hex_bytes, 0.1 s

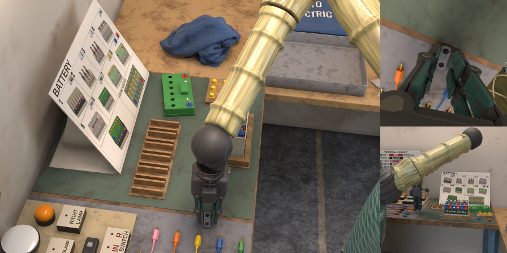R 61 1089 817, 0 100 0, 100 0 -5, 22. Camera 1133, 1 70 71, 100 -2 0

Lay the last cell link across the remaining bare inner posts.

7FF80784A800800800CE2
